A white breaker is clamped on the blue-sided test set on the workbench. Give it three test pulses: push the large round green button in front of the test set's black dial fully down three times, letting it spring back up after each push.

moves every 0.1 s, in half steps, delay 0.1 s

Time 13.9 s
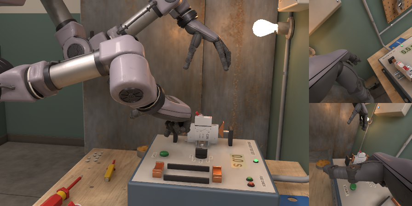C511 R508553436500592539579475557023t598510591i521553622m505543574r489540566l473538560e413520423 L539517497500600500401500516096t515512623i526395624m505394625r484394622l460398603e447510499

R496526499t509505487i500504502
R498516499t508505487
R498508499t507506487
hold
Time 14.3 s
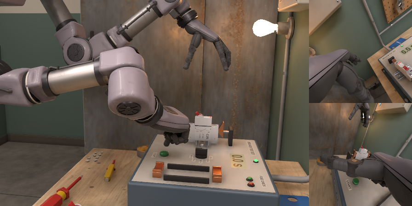C511 R508559436500592540579475557019t610516574i521558625m505543574r489540566l473538560e412521422 L539517497500600500401500516096t515512623i526395624m505394625r484394622l460398603e447510499

R500500500
hold
R497504497
R492510491
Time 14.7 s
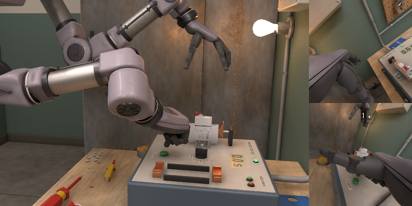C511 R508559436500592539579475557016t615520566i521558625m505543574r489540566l473538560e412521422 L539517497500600500401500516096t515512623i526395624m505394625r484394622l460398603e447510499

R491518489
R494522495
R499518502
hold
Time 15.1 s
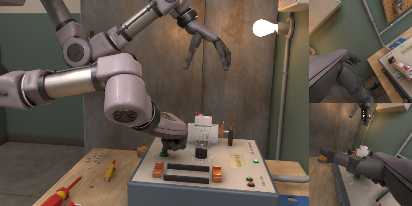C511 R506562434500592539579475557016t615520566i521558625m505543574r489540566l473538560e411521420 L539517497500600500401500516096t515512623i526395624m505394625r484394622l460398603e447510499

Ri500502501
Ri500503502
hold
R498504499i500504502
R497494500i500505502
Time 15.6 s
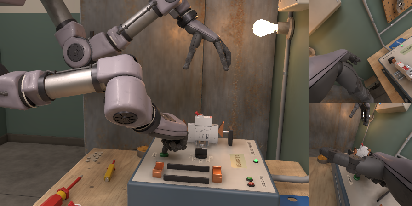C511 R507562435501592540578474557015t615520566i521557625m505543574r489540566l473538560e411521420 L539517497500600500401500516096t515512623i526395624m505394625r484394622l460398603e447510499

R499484502i501506501
R502478501i500505500
R500488500i500500499
R500506500i500496499
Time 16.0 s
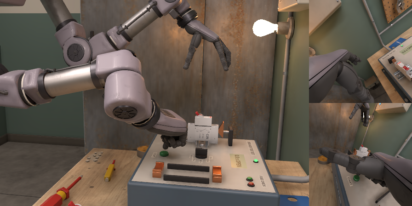C511 R506559435500592539579475557018t615520566i522563627m505543574r489540566l473538560e411521421 L539517497500600500401500516096t515512623i526395624m505394625r484394622l460398603e447510499

R500520500
R500524500
R500518500
Ri500499499
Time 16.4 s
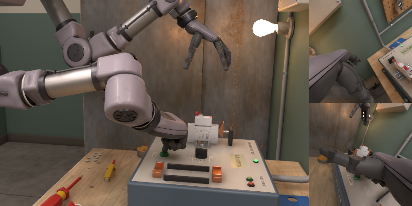C511 R506562435500592540579475557016t615520566i521559626m505543574r489540566l473538560e411521420 L539517497500600500401500516096t515512623i526395624m505394625r484394622l460398603e447510499

R498504499i500499499
R498494499
R498482499
R498478499i500498500
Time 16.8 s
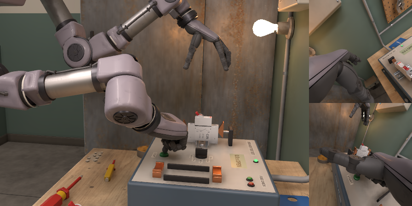C511 R506562435500592540578475557016t615520566i521559625m505543574r489540566l473538560e411521420 L539517497500600500401500516096t515512623i526395624m505394625r484394622l460398603e447510499

R500488500i500500501
R502506501
R500520500
R500524500
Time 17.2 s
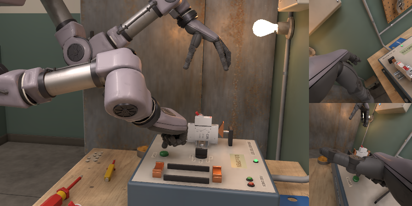C511 R506560434500592539579475557015t615520566i521558626m505543574r489540566l473538560e411521421 L539517497500600500401500516096t515512623i526395624m505394625r484394622l460398603e447510499

R500518500
Ri500501500
Ri500503500
Ri500504500
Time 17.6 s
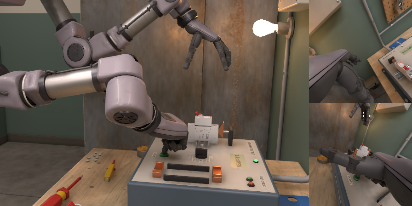C511 R507562435501592540578475557015t615520566i521557625m505543574r489540566l473538560e411521420 L539517497500600500401500516096t515512623i526395624m505394625r484394622l460398603e447510499

Ri500505501
R498496499i500505502
R498478499
R501448498i500502501
R504422495i500498500
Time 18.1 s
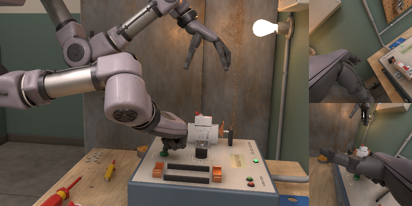C511 R506560434500592540579475557017t615520566i522562626m505543574r489540566l473538560e411521420 L539517497500600500401500516096t515512623i526395624m505394625r484394622l460398603e447510499

R509412489i500496499
R513410485
R513426485
R509446489
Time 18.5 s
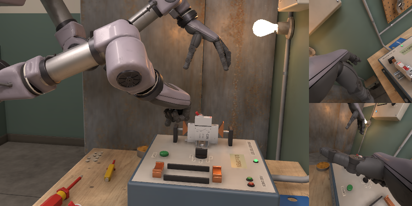C511 R508545433501592539579475557016t615520566i522560626m505543574r489540566l473538560e414520420 L539517497500600500401500516096t515512623i526395624m505394625r484394622l460398603e447510499

R505470494
hold
hold
hold
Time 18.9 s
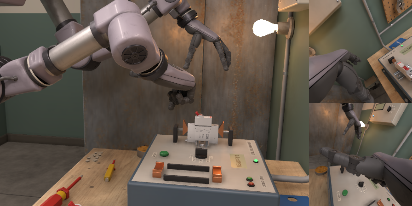C511 R509535431500592539579475557016t615520566i521559625m505543574r489540566l473538560e418519418 L539517497500600500401500516096t515512623i526395624m505394625r484394622l460398603e447510499

R500500500
hold
hold
hold
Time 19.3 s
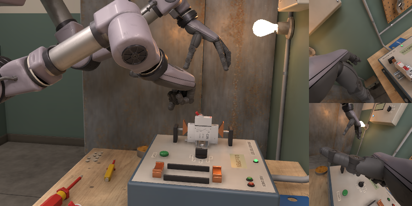C511 R509535431500592539579475557016t615520566i521559625m505543574r489540566l473538560e418519418 L539517497500600500401500516096t515512623i526395624m505394625r484394622l460398603e447510499

hold
hold
hold
hold
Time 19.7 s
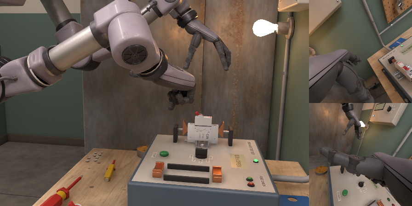C511 R509535431500592539579475557016t615520566i521559625m505543574r489540566l473538560e418519418 L539517497500600500401500516096t515512623i526395624m505394625r484394622l460398603e447510499

done
